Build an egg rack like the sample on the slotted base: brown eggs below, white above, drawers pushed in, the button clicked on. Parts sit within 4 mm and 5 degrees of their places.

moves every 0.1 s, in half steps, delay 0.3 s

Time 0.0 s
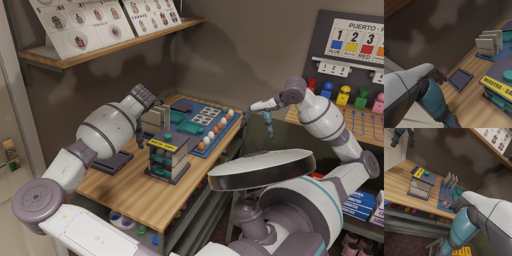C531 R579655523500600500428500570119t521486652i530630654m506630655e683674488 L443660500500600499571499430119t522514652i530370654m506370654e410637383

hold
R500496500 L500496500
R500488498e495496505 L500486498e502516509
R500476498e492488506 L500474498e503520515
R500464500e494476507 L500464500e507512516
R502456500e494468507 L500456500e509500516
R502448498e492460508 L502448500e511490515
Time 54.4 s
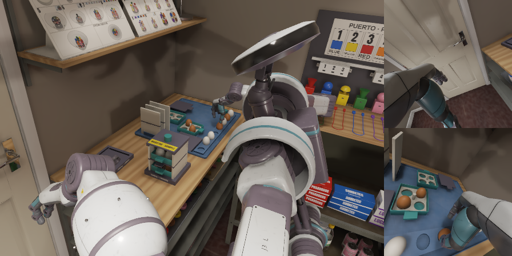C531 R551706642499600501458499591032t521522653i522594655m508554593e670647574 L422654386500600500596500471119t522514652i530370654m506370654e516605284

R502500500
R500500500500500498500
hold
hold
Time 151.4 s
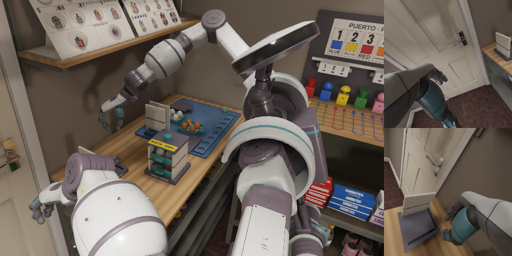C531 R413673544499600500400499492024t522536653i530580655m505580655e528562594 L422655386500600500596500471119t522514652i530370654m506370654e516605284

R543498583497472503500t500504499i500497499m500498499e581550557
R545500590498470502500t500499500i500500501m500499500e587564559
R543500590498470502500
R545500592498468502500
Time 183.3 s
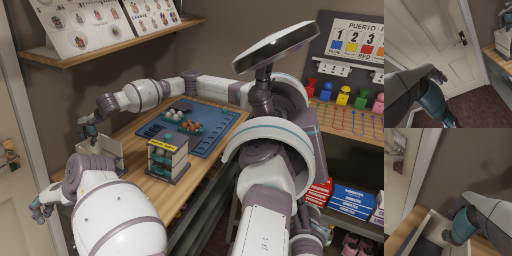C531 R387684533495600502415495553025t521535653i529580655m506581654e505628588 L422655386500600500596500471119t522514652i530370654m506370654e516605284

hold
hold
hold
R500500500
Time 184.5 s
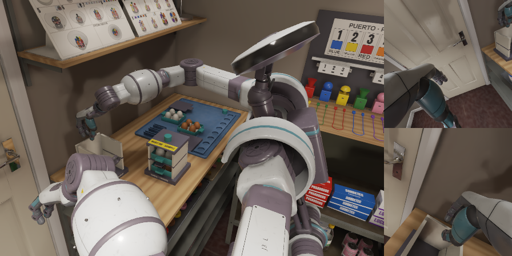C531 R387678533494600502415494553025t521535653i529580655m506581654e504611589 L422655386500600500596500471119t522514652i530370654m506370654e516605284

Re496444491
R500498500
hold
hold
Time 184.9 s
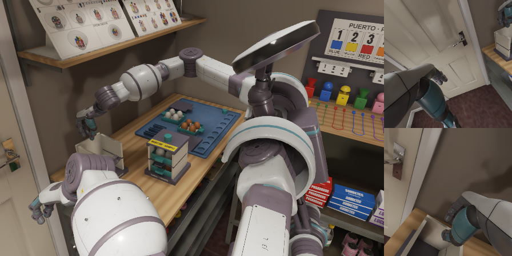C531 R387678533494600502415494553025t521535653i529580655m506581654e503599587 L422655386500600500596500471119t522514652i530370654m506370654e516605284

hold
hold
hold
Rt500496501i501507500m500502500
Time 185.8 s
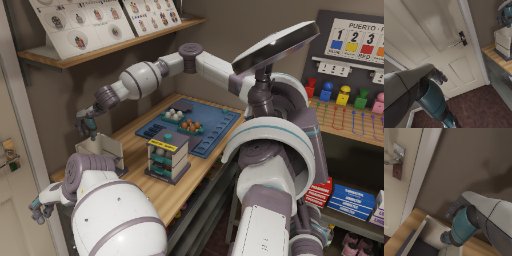C531 R387678533495600502415494553077t521509656i530611653m505601655e503598587 L422655386500600500596500471119t522514652i530370654m506370654e516605284

Ri500511492
Rm500505495
hold
Rt500501500i500501500m500499501
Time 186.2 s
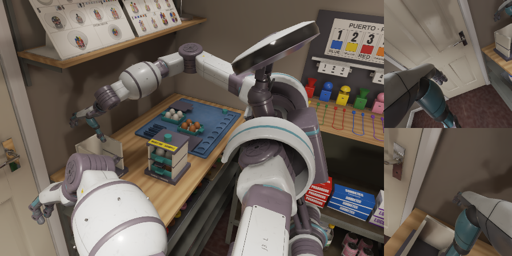C531 R387678533495600502415494553119t521456631i529655634m505658634e503598587 L422655386500600500596500471119t522514652i530370654m506370654e516605284

R514498511t500504503i500496505m500496505e514492511
R533494528t500505504i500495505e533492528
R555492547t500505504i500494505m500495504e555490545
R572492561t500501500i500498501m500499500e575492558
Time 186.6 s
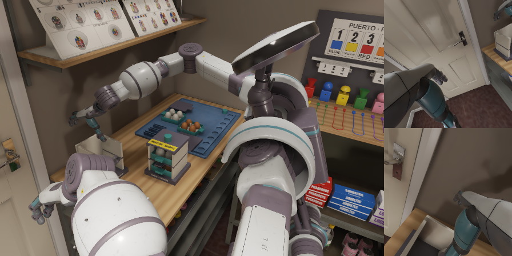C531 R388678534495600502415494553119t521457631i530659632m505658634e503598588 L422655386500600500596500471119t522514652i530370654m506370654e516605284

R581498568498500498500t500504502i500496502m500498501e583496560
R585510568t500501501i500499501m500499501e589502559
R583518568498498498500t500501501m500500501e592508556
R579520567t500504503i500496502m500498501e589512549
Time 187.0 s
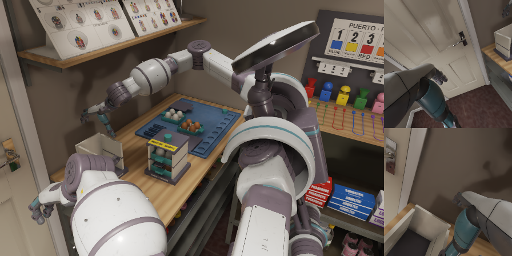C531 R401676545494600502415494553119t521461634i530653636m505654637e517596598 L422655386500600500596500471119t522514652i530370654m506370654e516605284

R581524568t500500501i501500500m500500501e592514545
R581522568498500498500i500501500
R581522568t500498500
R581524568499500496500
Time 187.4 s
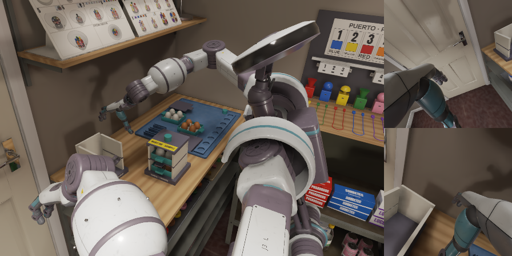C531 R418681559495600502415495552119t521465637i530650638m505653638e537599609 L422655386500600500596500471119t522514652i530370654m506370654e516605284

R582526566e595514526
R580526565e598514522
R579524567e604514519
R581526568
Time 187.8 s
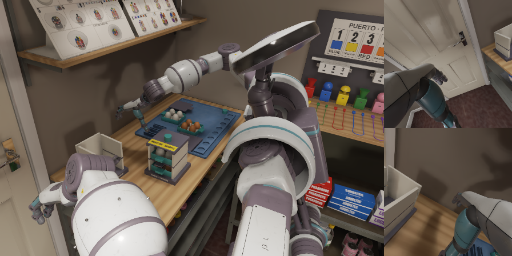C531 R436685573496600501415496552119t521463637i530653637m505654639e557603616 L422655386500600500596500471119t522514652i530370654m506370654e516604284

R579520567500498498500
R582526566
R581526568
R581524568
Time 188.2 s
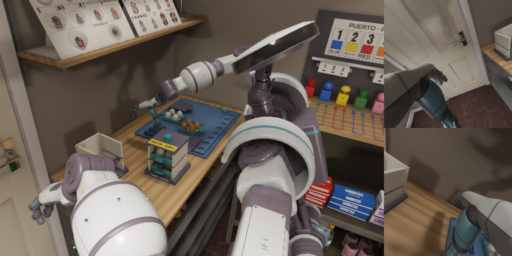C531 R454691589497600501414497551119t521463637i530653637m505654639e579607619 L422655386500600500596500471119t522514652i530370654m506370654e516605284

R582524566498500498500
R582524566
R579524567
R579524567
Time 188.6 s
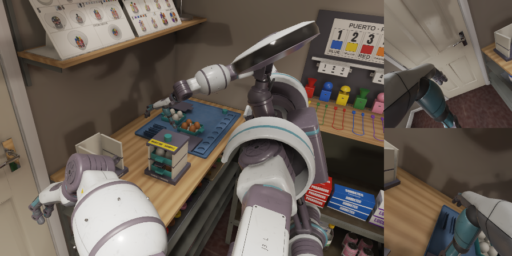C531 R469695601498600501414498551119t521463637i530653637m505654639e601612618 L422655386500600500596500471119t522514652i530370654m506370654e516605284

R581524568
R581524568498500498500e583520470
R581526568
R578524565
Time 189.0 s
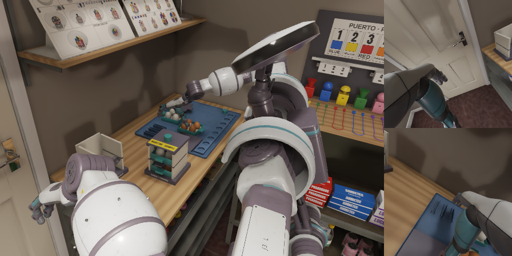C531 R488701617498600501414498551119t521463637i530653637m505654639e621615614 L422655386500600500596500471119t522514652i530370654m506370654e516605284

R574522562
R566520554e553506473
R552516542500500498500e537508480
R535510528
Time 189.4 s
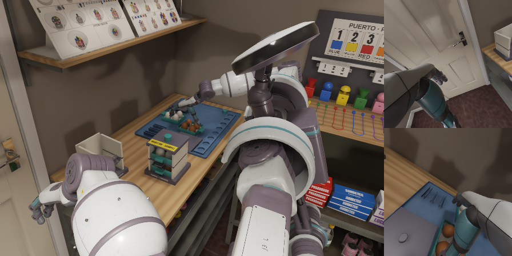C531 R504706630499600500414499550119t521463637i530653637m505654639e636617608 L422654386500600500596500471119t522514652i530370654m506370654e516605284

R519506517
hold
hold
hold
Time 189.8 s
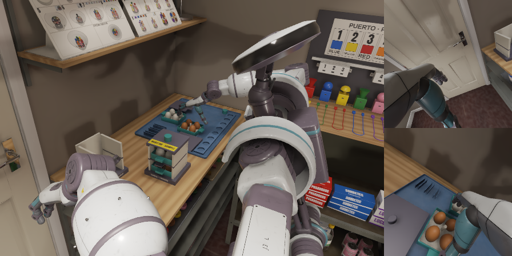C531 R511708636500600500414500550119t521463637i530653637m505654639e642618604 L422655386500600500596500471119t522514652i530370654m506370654e516605284

R500520498
R500542498
R500552498
R498546500
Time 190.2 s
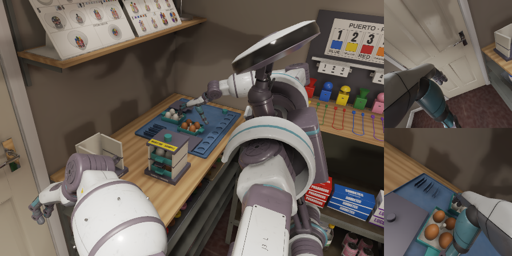C531 R510709635500600500414500550119t521463637i530653637m505654639e641618605 L422655386500600500596500471119t522514652i530370654m506370654e516605284

R500540500e484504507
R500534500e491506504
R500520500
hold
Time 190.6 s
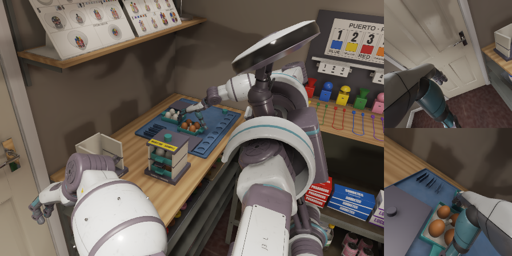C531 R510719635500600500414500550119t521463637i530653637m505654639e637618607 L422655386500600500596500471119t522514652i530370654m506370654e516605284

hold
Rt500501502i500498502m500497502
Rt500505504i500494505m500494505
hold
Rt500504502i500494505m500494504
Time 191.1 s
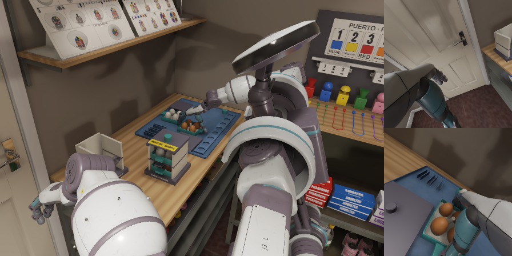C531 R510722635500600500414500550119t521463637i530653637m505654639e636619607 L422655386500600500596500471119t522514652i530370654m506370654e516605284

Ri500494504m500494504
Ri500494504m500495504
Rt500498499i500494504m500495503
Rt500495497i501500500m500495504
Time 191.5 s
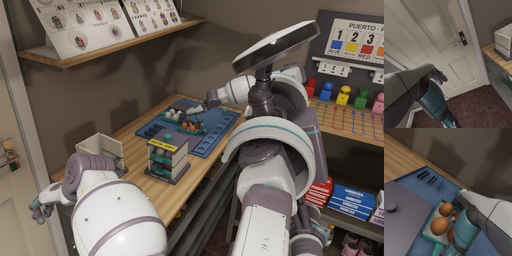C531 R510722635500600500414500550119t521468641i529646643m505646644e636619607 L422655386500600500596500471119t522514652i530370654m506370654e516605284

Rm500495503
Ri500499501m501500500
Rt500508505i500492504m500498500
Rt500517509i499486505m500495500
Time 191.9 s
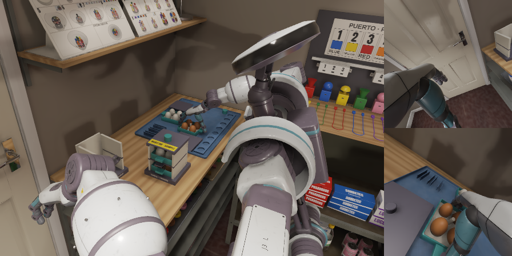C531 R510721635500600500414500550119t521465639i530642646m505641649e636619607 L422655386500600500596500471119t522514652i530370654m506370654e516605284

Rt500522510i499483505m500491501
hold
Rt500522507i500482506m500490503
hold
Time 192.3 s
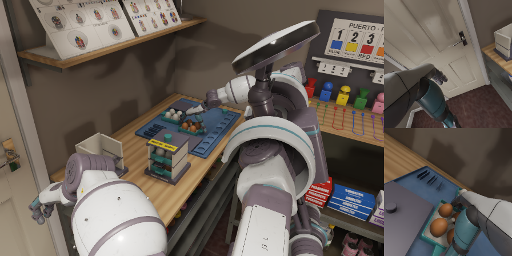C531 R510722635500600500414500550119t521469643i530639648m506639649e637619607 L422655386500600500596500471119t522514652i530370654m506370654e516605284

Rm500489503
Rt499518506i499478507
hold
R500496500
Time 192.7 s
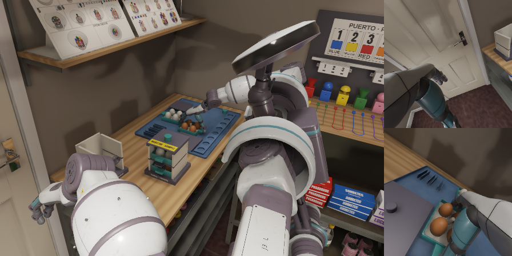C531 R510722635500600500414500550119t523473644i530641647m506640649e637619607 L422655386500600500596500471119t522514652i530370654m506370654e516605284

R498476498
R494452490t498518506
R483430467
R472422444
R461426428t498518506i500479507e498502502
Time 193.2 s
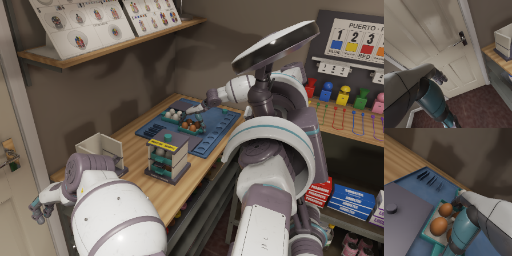C531 R510717635500600500414500550119t523472644i530640648m506639649e638618606 L422655386500600500596500471119t522514652i530370654m506370654e516605284

R456434422e486506507
R456440420500500500500
R456440420t498517505
R457440418
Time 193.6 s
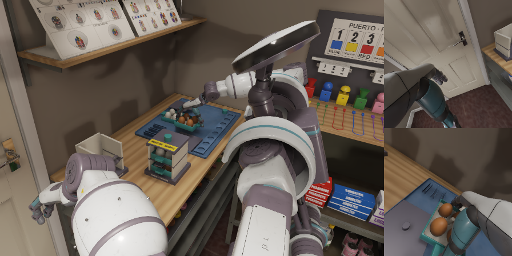C531 R503703621500600500414500550119t522472644i530640648m506639649e638619606 L422655386500600500596500471119t522514652i530370654m506370654e516605284

R457440418
R457440418500502500500
R457442418
R457442418t497516505i499477507m501487503
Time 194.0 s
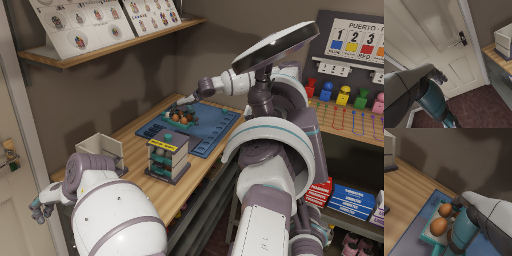C531 R495690605499600500414499551119t522472644i530640648m506639649e631617610 L422654386500600500596500471119t522514652i530370654m506370654e516605284

R457442418
R455442418
R455446418
R454452414e403468521
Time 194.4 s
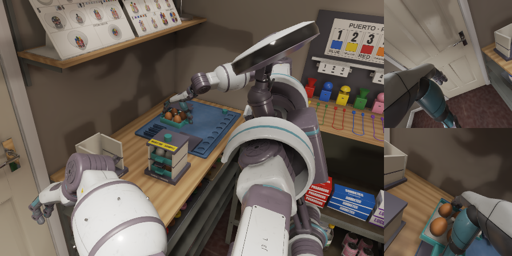C531 R486679588499600501414499552119t522472644i530640648m506639650e617613615 L422655386500600500596500471119t522514652i530370654m506370654e516605284

R454458412e392462515
R451468409498500500500e387454511
R451478407t498515504
R449484407
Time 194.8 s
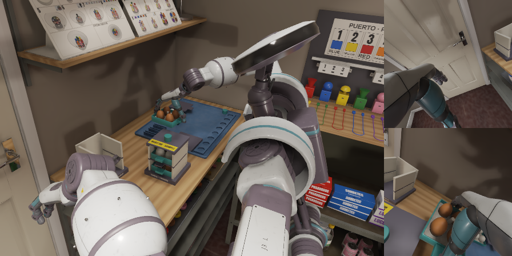C531 R476668570499600501414499552119t521472644i530640648m506639650e597607619 L422654386500600500596500471119t522514652i530370654m506370654e516605284

R450490405
R450494405e367464480
R450496405500500500500e367462472
R450498405e369468464
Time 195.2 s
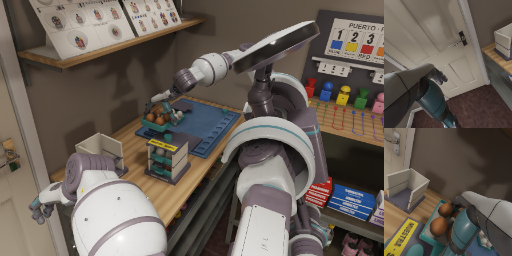C531 R465665548499600500415500552119t522473644i530640648m506639650e571599618 L422655386500600500596500471119t522514652i530370654m506370654e516605284

R450502405500500500500e370476456
R451512407t497513504e376488451
R453526409e381496446
R456540412e386508441
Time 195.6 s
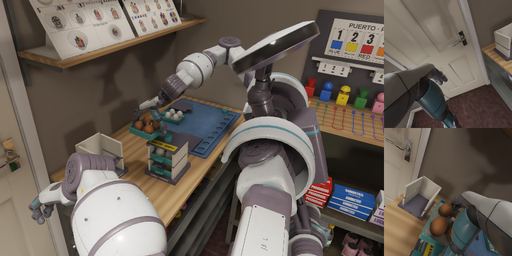C531 R455665531500600500415500552119t522473644i530640648m506639650e544593611 L422655386500600500596500471119t522514652i530370654m506370654e516605284

R457546418i499475507e395518439
R464566430e410534445
R471578446e429542453
R482592463t497513504i499477507e447552463
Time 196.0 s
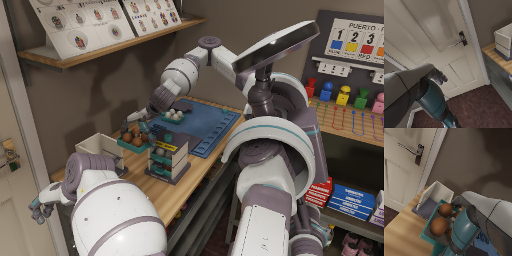C531 R445675510500600500415500552119t522472644i531640648m506639650e519594599 L422655386500600500596500471119t522514652i530370654m506370654e516605284

R489602475e459560472
R491604484e468564476
R492604488t497512504i499475507e474564478
R489590493e482556481
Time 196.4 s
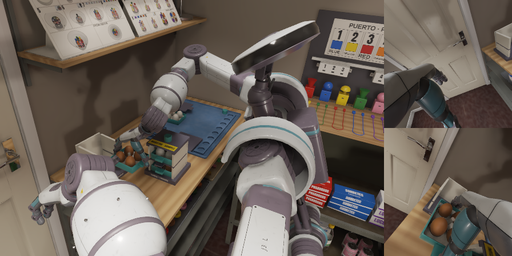C531 R441692503500600500415500552119t522472644i531640648m507639650e507604591 L422655386500600500596500471119t522514652i530370654m506370654e516605284

R485576501e489544487
R482552508
R481528512500502502500
R488512509
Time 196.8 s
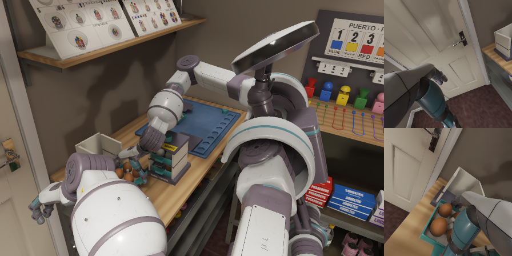C531 R438712501500600500415500552119t521472644i531639648m507639650e502616587 L422655386500600500596500471119t522514652i530370654m506370654e516605284

R497502503
hold
hold
R490494506t499513504
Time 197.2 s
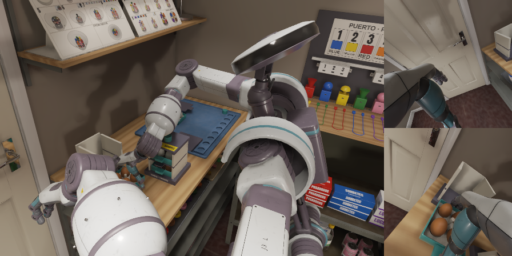C531 R436716503500600500415500553119t521472644i531639648m507639650e502618587 L422655386500600500596500471119t522514652i530370654m506370654e516605284

R480492514500502500500
R476492517
R476496517e502492502
R469496520e500492500
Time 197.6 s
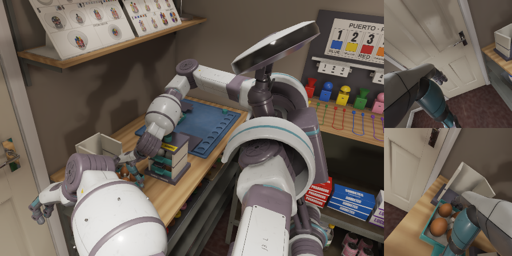C531 R434715504500600500416500553119t522472644i531639648m507639650e502618587 L422655386500600500596500471119t522514652i530370654m506370654e516605284

R462496522500502502500e500494500
R457498525e500494500
R455500529e500496500
R452498530e500496500
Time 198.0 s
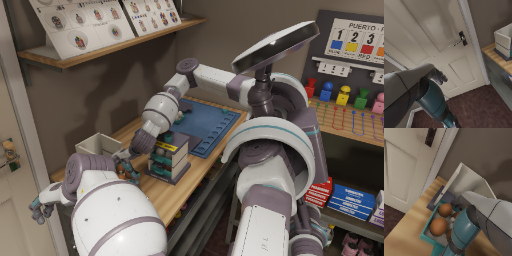C531 R426715509500600500416500554119t522472644i531639648m507639650e502617587 L422655386500600500596500471119t522514652i530370654m506370654e516605284

R455498529e500498500
R459498526e500500500
R466502523e498500498
R476506517
